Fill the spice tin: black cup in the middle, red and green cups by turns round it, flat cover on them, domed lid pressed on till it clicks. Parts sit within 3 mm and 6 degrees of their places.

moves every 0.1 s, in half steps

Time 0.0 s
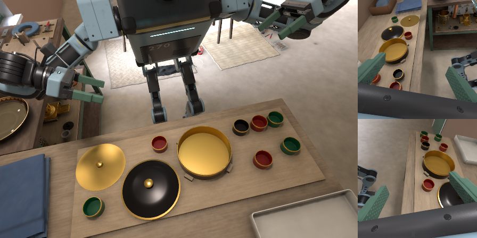C555 R439608351587549508530461413110e357635390 L563594392420549466483536592110e624628454

hold
hold
L499506494504498501500
L498514488510494499500e499502492
L497524479516488498500e498502488
L494534471520484499500e496506485
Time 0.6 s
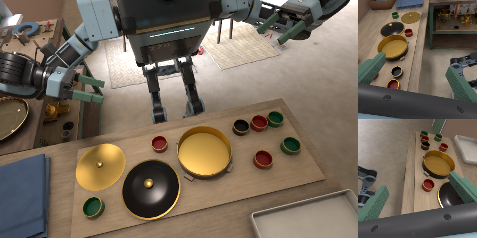C555 R439608351587549508530461413110e358636390 L563597389422552466479529593110e624629453

L491542462527480498500e495506477
L490550458531476496500e494506473
L488556454533470495500e492506471
L487562452535466495500e491506466
L485568451535464493500e491504464
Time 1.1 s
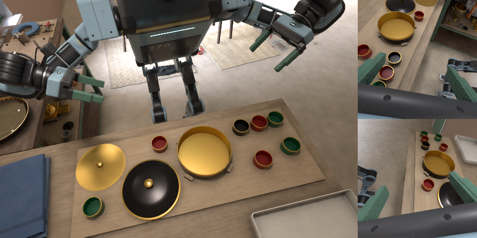C555 R439608351587549508530461413110e358635390 L560611378432565465457503590110e622630445

L481572449536460491500e490504460
L481572451534456489500e488500458
L481572453532454488500e486500458
L480570457528454488500e486498460
L482566459522452487500e486496460
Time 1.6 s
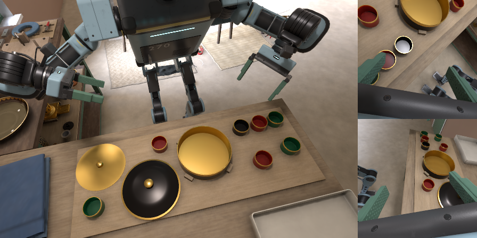C555 R439608351587549508530461413110e357635390 L554630364454582465424485564110e618631434

L483562463516452484500e486494460
L483556465512454486500e484492459
L486550468508456487500e485490464
L488544472502460486500e485490465
L489538476498464488500e486490470
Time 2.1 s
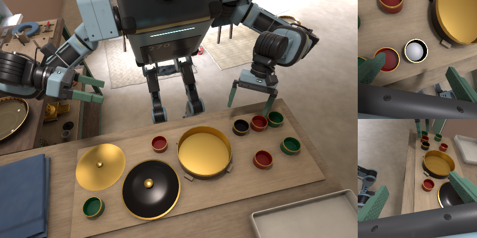C555 R439608351587549508530461413110e357635390 L550645355481590460404492526110e613629423

L491530479495468491500e488490474
L493524481495472493500e489490476
L494518485495476493500e489492478
L495514489495482495500e492494485
L497510492495486495500e493494489
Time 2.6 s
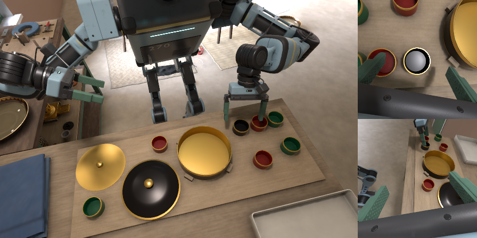C555 R439608351587549508530461413110e357635390 L548652350498588453400499501110e610626417

L499506494496492497500e497496493
hold
hold
hold
hold
L500500500500500500460
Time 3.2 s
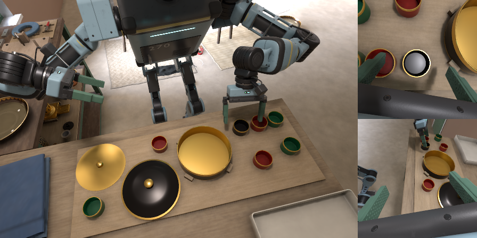C555 R439608351587549508530461413110e358635390 L548652350501587452400500498110e610626416

L500500500500500500460
L500500500500500500460
L500500500500500500460
L500500500500500500460
L500500500500500500460
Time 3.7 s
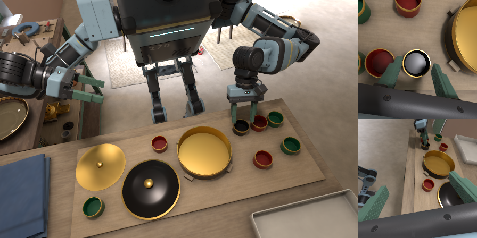C555 R439608351587549508530461413110e357635390 L548652350501587452400500497046e610626416

L500500500500500500460
L500500500500500500470
hold
hold
L500502500
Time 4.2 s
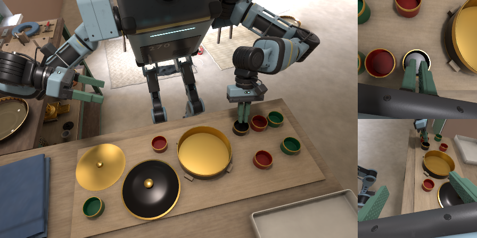C555 R439608351587549508530461413110e357635390 L548652350501587452400500497007e610626416

L501512496
L499524494498498498500
L499528492
L499526494
L501522496
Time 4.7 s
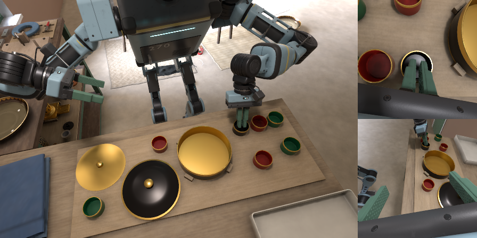C555 R439608351587549508530461413110e357635390 L548658348502587451400501497007e609628417

L500520498500500500511
L500512498
L500506500500500500517
L500502500
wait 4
L500498500
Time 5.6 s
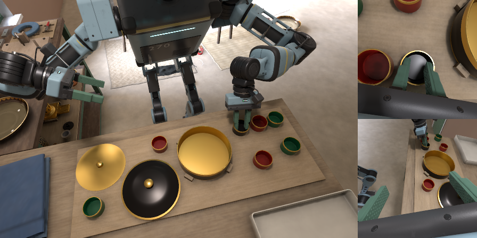C555 R439608351587549508530461413110e357635390 L548661348502587451400501497026e609630417

L500482500
L498460498
L493432495
L480422487500502500500
L454438469500510500500
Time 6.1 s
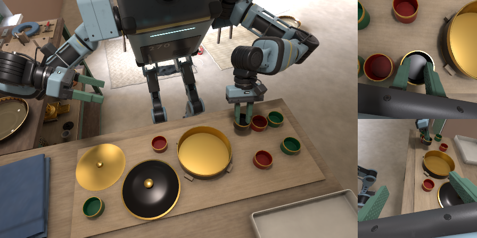C555 R439608352587549508530461413110e358635390 L546648347502587451400501497026e607624412

L430466452500516500500e450478438
L417486444500518500500
L413494441500518500500
L417502444500516500500
L423504449500514500500
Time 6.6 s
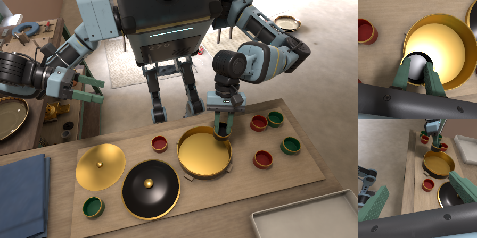C555 R439608351587549508530461413110e358635390 L524643332495587452401501513026e590621396

L434508456500514500500
L447510464498512502500
L465512477498508502500
L482512487500506500500
L493506495500504500500
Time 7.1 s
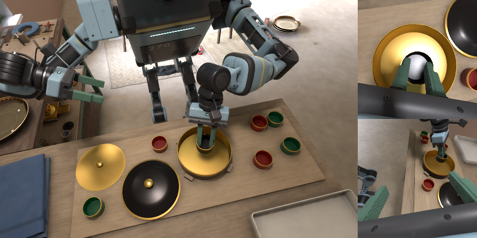C555 R439608351587549508530461413110e358635390 L512646324490587453402501522026e580621390

hold
hold
L500502500
L500514498
L500526498
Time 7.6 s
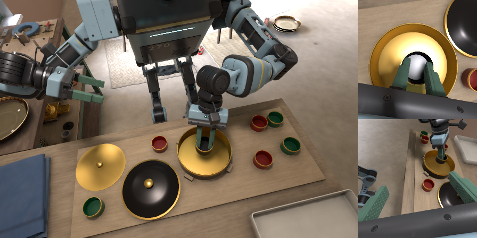C555 R439608351587549508530461413110e357635390 L511648324489587452403501523026e580622390

L500532500498500500500
L500536500
L500536500
L502536500
L502530500
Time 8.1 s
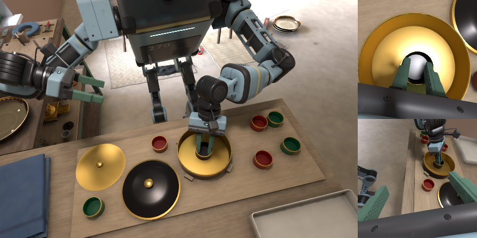C555 R439608351587549508530461413110e357635390 L511658324489587452403501523026e580627392

L500520500
L500510500
hold
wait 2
R502504498502502502500
R507510495507504505500e505502493
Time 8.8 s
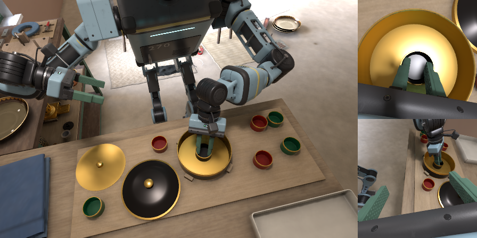C555 R439608351586550508529463412110e357635390 L511660324489587452403501523026e580629392

R513516494511508508500e508504489
R518524490515510510500e510504489
R520530489518514513500e512504488
R524536487522518515500e514504484
R530542486526520518500e517504478
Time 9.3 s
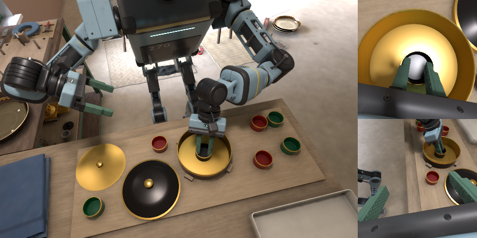C555 R445616348581558507521482404110e360636387 L511660324489587452403501523026e580629392

R535544485525524520500e522502475
R535548485525528522500e524502475
R536550485527530524500
R538552485527534526500
R540552486522536527500
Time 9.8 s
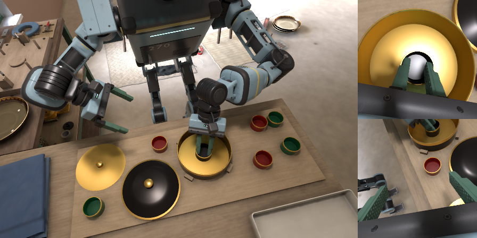C555 R455630344567574503494509401110e367636379 L511660324489587452403501523026e580629392

R538550487520538527500
R538548487517542525500e531492470
R536544487513544524500e526488471
R532540488509544522500e531486470
R530538488505542519500e530486472
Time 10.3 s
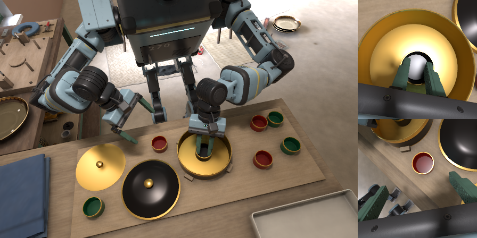C555 R465643341548587491454516413110e376634370 L511660324489587452403501523026e580629392

R528534488501542518500e530484472
R526528488498542516500e530482474
R522524489496540512500e527482478
R520520489495536507500e525482479
R518518488493534507500e523484481
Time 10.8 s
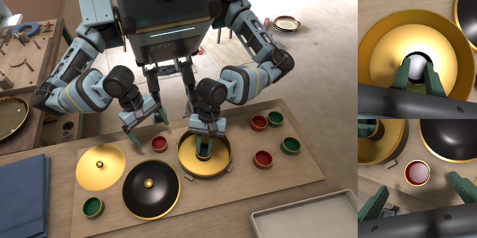C555 R471650337530592475424507435110e383629364 L511660324489587452403501523026e580629392

R514514490491530505500e520484485
R511510492492524503500e516486488
R509508493492520501500e514488490
R507504495494516501500e511490492
R505504497496512501500
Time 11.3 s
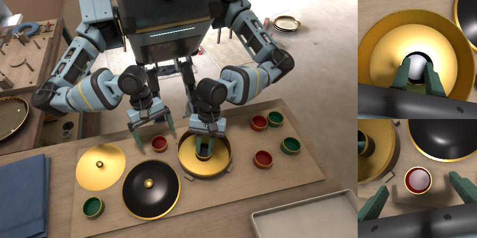C555 R473652335522590463412501452110e388626360 L511660324489587452403501523026e580629392

R503502496496506499500
R502500498498502500500
R500500500
hold
hold
L500502500500500500495
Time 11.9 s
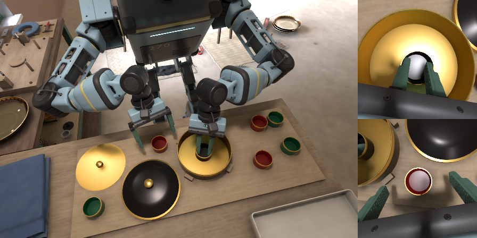C555 R474652335521590461412500453110e389626360 L511660324489587452403501523026e580629392

hold
hold
hold
R500500500500500500460 L500496500500500500488
R500500500500500500460 L500470500
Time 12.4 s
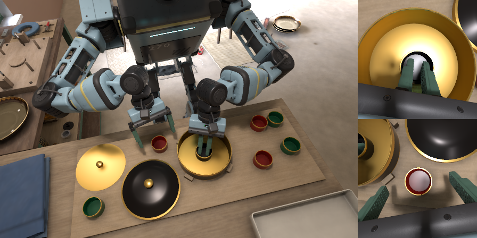C555 R474652335521590461412500453106e389626360 L511660324489587452403501523008e580629392

R500500500500500500460 L502436500
R500500500500500500460 L520426501500496500500
R500500500500500500460 L548436503500490500500
R500500500500500500460 L580462505500484500500
R500500500500500500460 L600490508498480500500
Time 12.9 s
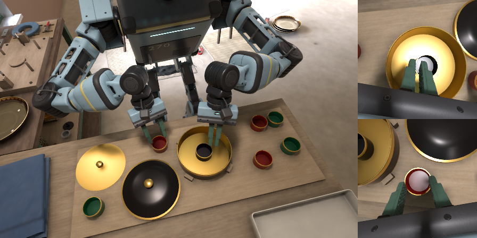C555 R474652335521590461412500453034e389626360 L521644325493587451401501516008e586621393

L610506510498478500500e568500546
Re498494498 L610510510498478500500
L610510510498478500500
R500500500 L610508510498478500500
R502510498 L612508510498478500500
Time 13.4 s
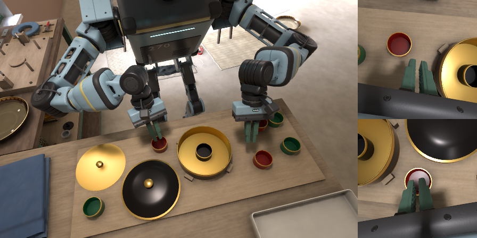C555 R474652335521590461412501453007e388625360 L551646327503586449400501496008e603622406

R503522494 L610508508498478500500
R503530494 L606508507498478500500
R503530494 L604508509498480500500
R503526496 L590514509498482500500
R502522498500500500511 L570522508498484500500
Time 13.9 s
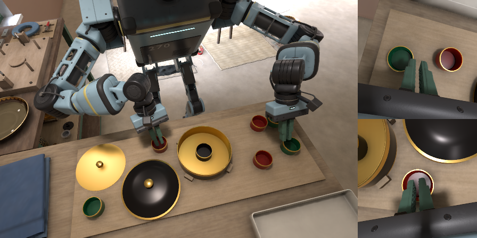C555 R474659334521590461412500453007e388629361 L579649329513585448403500476008e613623420

R500514498 L544524504500488500500
R500506498500500498517 L526520502500492500500
R500504500 L512512502
R500504500
hold
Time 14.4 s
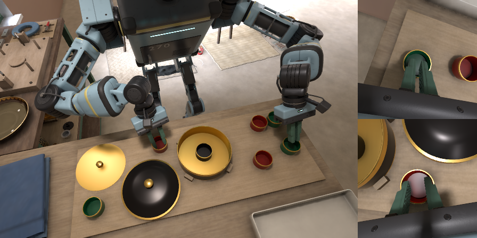C555 R475661333522590461412502453026e388630361 L586653329516584449405500470008e615624423

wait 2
R500502500
R500490500
R500472500
R508444499
R518424501
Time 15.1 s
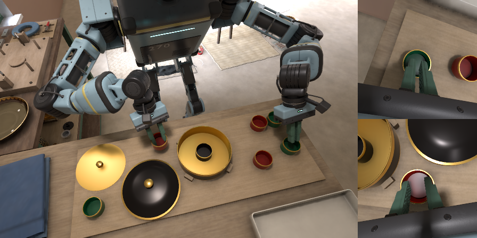C555 R476653334522590462412501453026e389627360 L586653329516584449404500470008e615624423

R542424502500494502500
R566440503500486502500
R584468504500482500500e576474475
R589496503500484500500
R580512503500484500500
